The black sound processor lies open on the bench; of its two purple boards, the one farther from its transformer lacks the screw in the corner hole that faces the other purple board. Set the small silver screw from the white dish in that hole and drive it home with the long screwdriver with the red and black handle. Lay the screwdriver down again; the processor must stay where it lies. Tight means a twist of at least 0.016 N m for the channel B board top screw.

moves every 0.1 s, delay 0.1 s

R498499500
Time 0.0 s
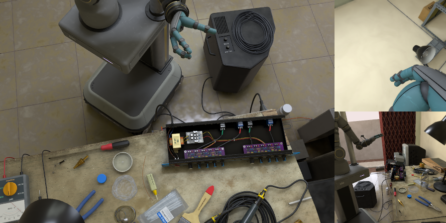C572 R520667354576483438435477428081t513490603i518589604m503590605e452625414

Rm500499500
Ri498500500m500484499
Ri496500500m500463488
R499500499i496500500m501452468
Ri497500500m502463463
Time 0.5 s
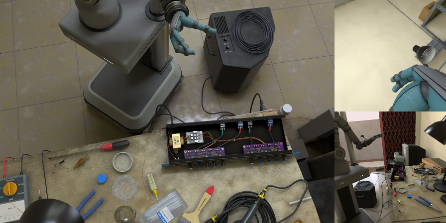C572 R520666354576483438435477428074t513490603i515589604m503563600e451625415

Rm502483472
hold
Rm500498494
Rm500500496
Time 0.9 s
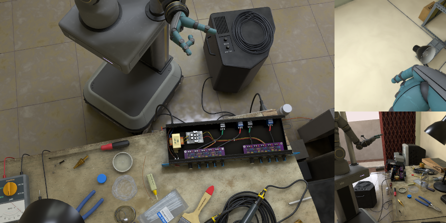C572 R520667353576483438435477428061t513490603i513589604m505537566e452625414

R498501500
R498506500e500506500
R499513500m500500499e500514500
R499521500e500522500
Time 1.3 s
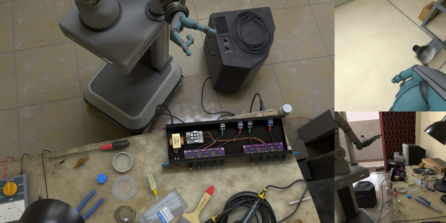C572 R520667353576483438435477428061t513489603i513589604m505537563e452625414

R499527500e502526499
R498532499e505528498
R498531499e504528498
R498529499e503528499
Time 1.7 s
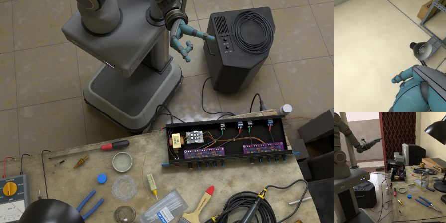C572 R520675354576483438435477427061t513489603i513589604m505537562e453633414

R499526500e500527500
R499526500e499527500
R499526500e499528500
R498526500e499528500
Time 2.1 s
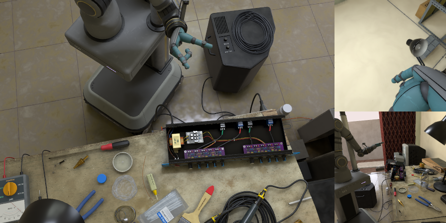C572 R520685353576483438435477428061t513489603i513589604m505537562e453642414

R498526500e499527501
R498527500e501527500
R499526500e500527500
R499527499e500527500
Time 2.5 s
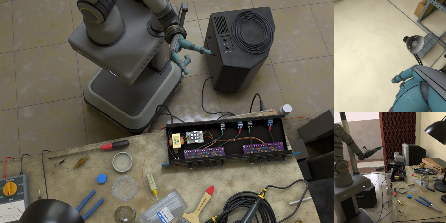C572 R520695354576483438435477427061t513489603i513589604m505537562e453651414

R499526499e500528500
R499525500e499527501
R498521500e495526502
R498515500e494521503
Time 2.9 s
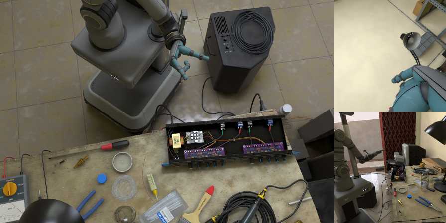C572 R520704353576483438435477428061t513489603i513589604m505537562e453660414

hold
hold
hold
hold
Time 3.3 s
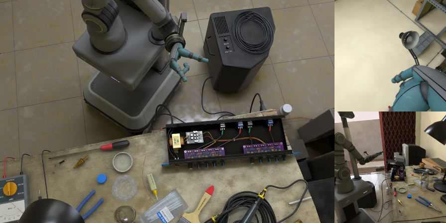C572 R520706354576483438435477428061t513489603i513589604m505537562e451665415

hold
R500501498500500501500
R502503495501500504500
R506507490503501508500
R510512484505501514500
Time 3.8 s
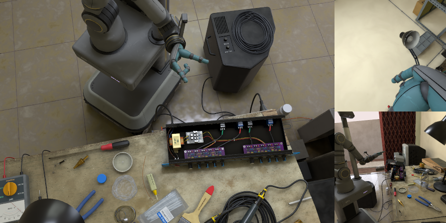C572 R520707353576484438436476427061t513489603i513589604m505537562e452665414

R514518477506501521500
R517523471508500528500
R519529465509499534500
R519534461510497540500e505503486
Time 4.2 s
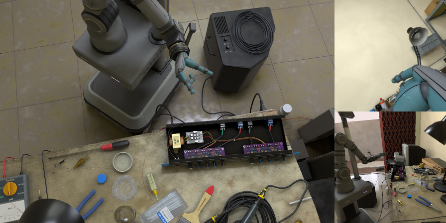C572 R526714345577508436442466426061t513489603i513589604m505537562e454665413

R517538458510493545500e505503482
R514541456510489549500e503504479
R509541456509484551500e501504477
R502541456508479553500e499505475
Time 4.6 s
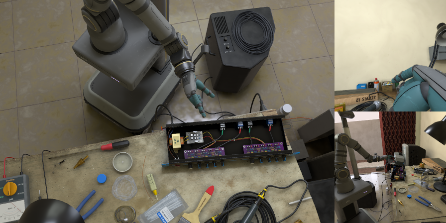C572 R532728332566551445469451418061t513489603i513589604m505537562e456666408

R493539456507474553500e496505474
R484535458505468552500e492506472
R474530460503463549500e488507471
R464523462501459546500e483508471
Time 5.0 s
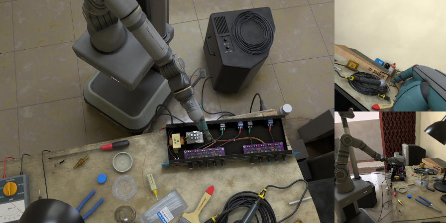C572 R529742318537586465523454414061t513489603i513589604m505537562e455668399

R454517465499455542500
R446510468497452536500
R439504472495451531500e472509476
R433499476493451526500e470509479
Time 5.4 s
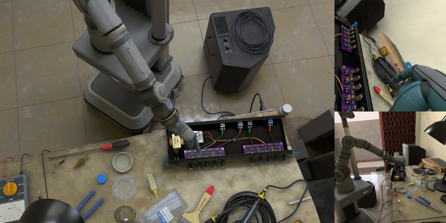C572 R514748307508596474578478441061t513489603i513589604m505537562e449671390

R430494481491452521500
R428491485490454516500
R429489490490457512500
R432487494490460509500
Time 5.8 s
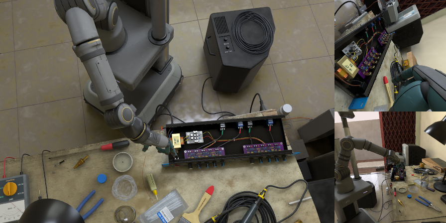C572 R491746300501594466599496491061t513489603i513589604m505537562e439673384

R437486498491464506500
R443487501492469503500
R452488503493475502500
R461491504494480501500
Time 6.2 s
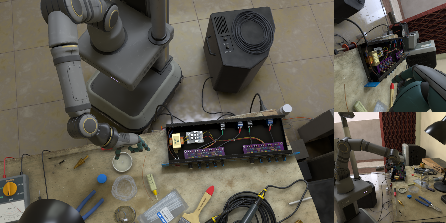C572 R471742299510591459595504530061t513489603i513589604m505537562e430676382

R472493504495485500500
R482495502497491500500
R491497502
hold
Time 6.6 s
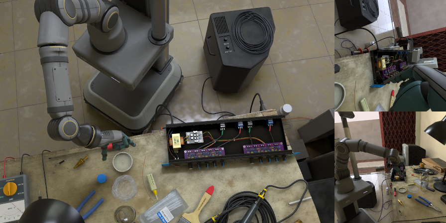C572 R463740300516588456589506545061t513489603i513589604m505537562e426677382

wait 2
R500500500
R499503499t500506501i500495501
R499507499t500509500i499490498
R499510499t500511496i500488494
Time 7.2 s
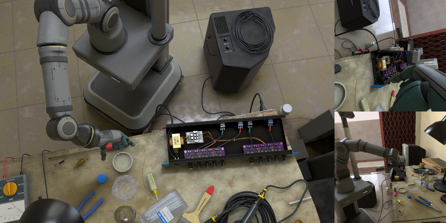C572 R462740300516588456589506545059t513491604i513588604m505537562e426677382

R499511499t500513489i500487487
R499512499t500512487i500489488
R499513499t500510490i500490493
R499513499t501511495i501490498
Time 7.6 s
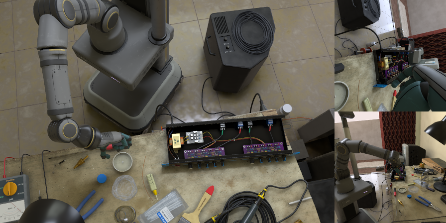C572 R462743300516588456589506545037t513505598i513572596m505537562e425678381

R499513499t501510498i502489500
R499513499t501512499i501488500
R499513499i502488500
R499513499i500495500
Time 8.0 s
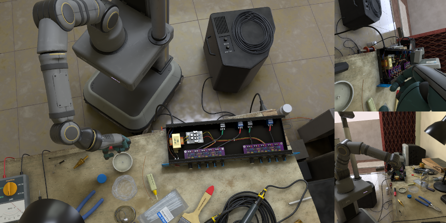C572 R462747299516588456589506545018t514517591i514559592m505537562e424679379

R499512499t501504500i501495500
R499512499t500506500i500497500
R499513499t500502500i500497499
R499513499t501505497i502489495m500500498
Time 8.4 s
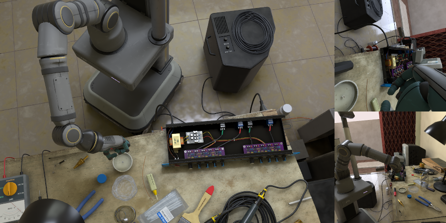C572 R462752299516588456589506545005t515526591i515550592m505537562e424681378

R499513499t500501500i500499500m500500501
R499512499t500502501m500500501
R499513499t500505498i500498499m500500499
R498513499t500501501i500502501m499500500
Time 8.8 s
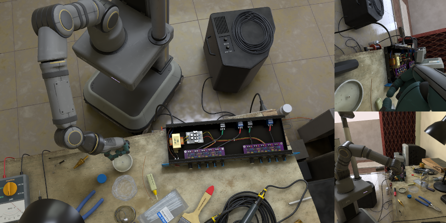C572 R462757298516588456589506545000t515529590i516546591m505536562e423682376

R498513499i500502501m499500500
R499512499m500500501
R499512499
R499512499
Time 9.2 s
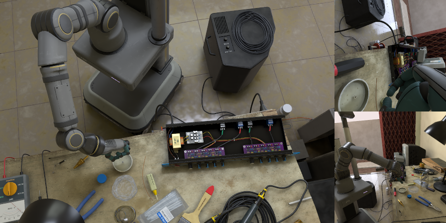C572 R462761298516588456589506545000t515531591i516548592m505537562e422684375

R499513499
R499513499
R499513499
R499513499
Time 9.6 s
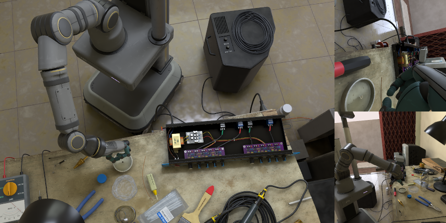C572 R461765297516588456589506545000t515530591i516548592m505536562e421686373

R499513499
R499512499
R499512499
R499511499
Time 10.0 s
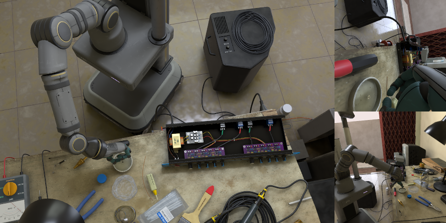C572 R461770297516588456589506545000t515530591i516548592m505536562e421688371

R499509499
R500506500
R500503500
hold
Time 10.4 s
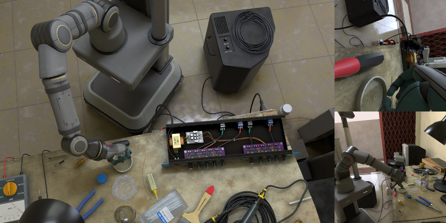C572 R461773296516588456589506545000t515530591i516548592m505536562e420690370

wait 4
R499498500
hold
hold
R499499501
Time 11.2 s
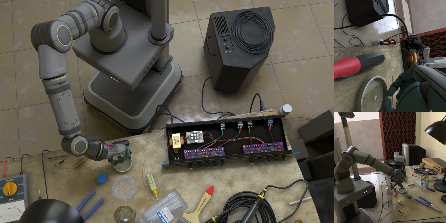C572 R461773296516588456589506545000t515530591i516548592m505536562e420690370

hold
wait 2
R499504500
R500508499
R500511499
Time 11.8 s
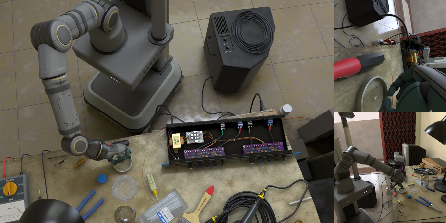C572 R461773296516588456589506545000t515530591i516548592m505536562e420690370

R500511499
hold
R499504500
hold
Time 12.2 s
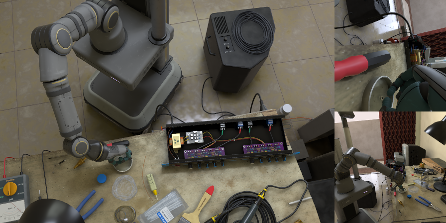C572 R461777296516588456589506545000t515530591i516548592m505536562e420692368

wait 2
R499500500
R499501500
hold
R499501500
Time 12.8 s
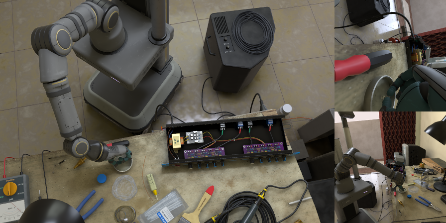C572 R461778296516588456589506545000t515530591i516548592m505536562e419693368

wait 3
R500500500
R500501500
R500502501
hold
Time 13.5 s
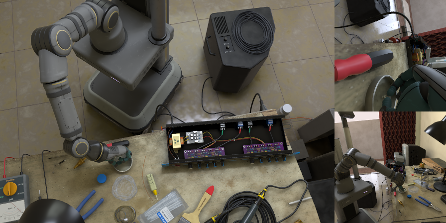C572 R461778296516588456589506545000t515530591i516548592m505536562e419693368

R500501501
hold
R500501500
hold
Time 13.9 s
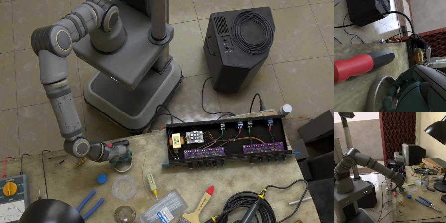C572 R461779296516588456589506545000t515530591i516548592m505536562e419693368

hold
hold
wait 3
Rt500506500i500495500
hold
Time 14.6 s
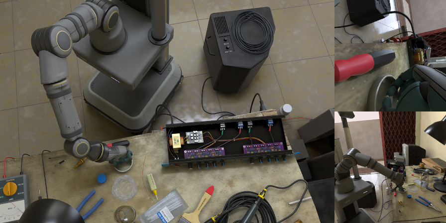C572 R461779296516588456589506545000t515530591i516548592m505536562e419693368

Rt500503499i501495499
Ri500499498m500500499
Rm500500498
Ri500500499
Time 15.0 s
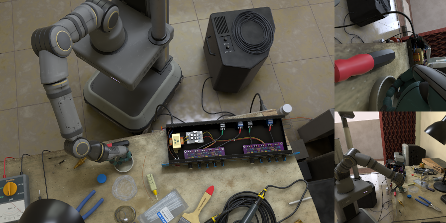C572 R461779296516588456589506545000t514532592i516545592m505536562e419693368

Rm500500498
hold
hold
Rt500500499
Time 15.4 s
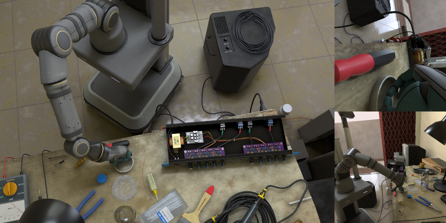C572 R461779296516588456589506545000t514533591i516546591m505537560e419693368

Rt500499500i500501500m500500501
Rt500498500i500502500
Rt500498500
Ri499502500
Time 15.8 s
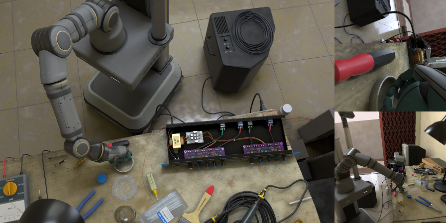C572 R461779296516588456589506545000t514531591i516547591m505537560e419693368

Rm500500501
hold
Rm500500501
R499498500m500500501
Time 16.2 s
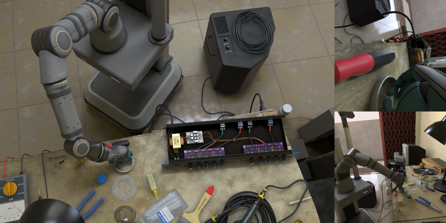C572 R461779296516588456589506545000t514530591i515548591m505537561e419693368

R499497500
R499494500
R499492501i500501501
R499489502
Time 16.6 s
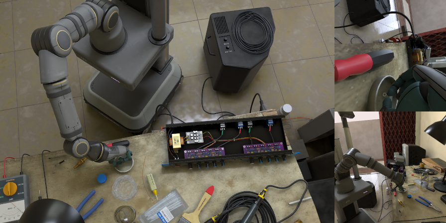C572 R461778296516588456589506545000t514530591i515548591m505536562e419693368

R498487503
R497485504
R497485505
R497487505
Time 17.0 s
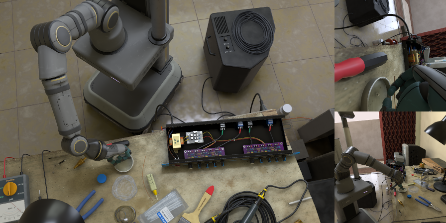C572 R461774297516588456589506545000t514530591i515549592m505537562e419691370

R497490505
hold
hold
hold
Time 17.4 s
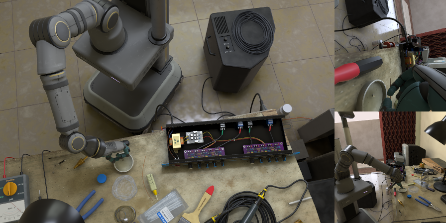C572 R460771298516588456589506545000t514530591i515549592m505537562e419688372

hold
hold
hold
hold
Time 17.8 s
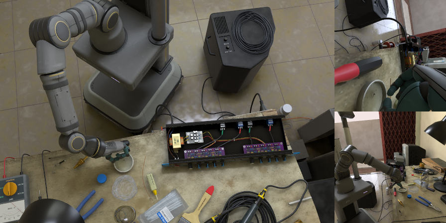C572 R460771298516588456589506545000t514530591i515549592m505537562e419688372

hold
hold
hold
hold
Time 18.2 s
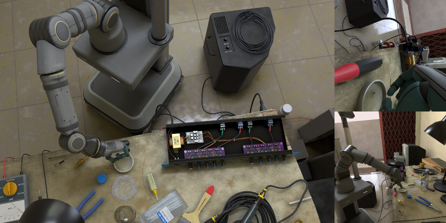C572 R460771298516588456589506545000t514530591i515549592m505537562e419688372

hold
hold
hold
hold
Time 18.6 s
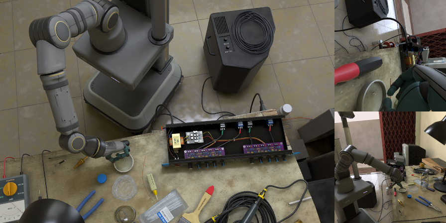C572 R460771298516588456589506545000t514530591i515549592m505537562e419688372

hold
hold
hold
hold
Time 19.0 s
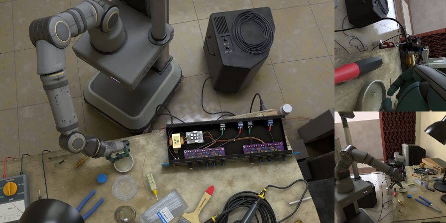C572 R460771298516588456589506545000t514530591i515549592m505537562e419688372

hold
hold
hold
hold
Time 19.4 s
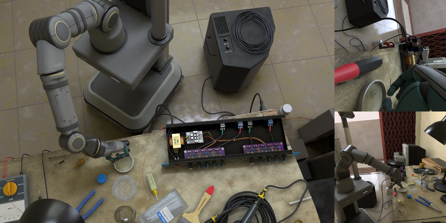C572 R460771298516588456589506545000t514530591i515549592m505537562e419688372

hold
hold
hold
hold
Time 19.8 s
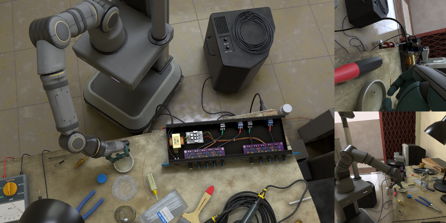C572 R460771298516588456589506545000t514530591i515549592m505537562e419688372

hold
hold
hold
hold
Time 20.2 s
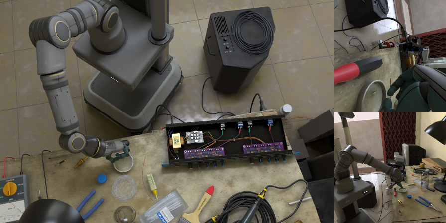C572 R460771298516588456589506545000t514530591i515549592m505537562e419688372

hold
hold
hold
hold
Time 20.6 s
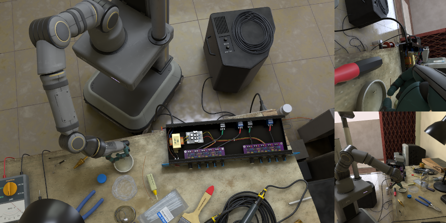C572 R460771298516588456589506545000t514530591i515549592m505537562e419688372

hold
hold
hold
hold
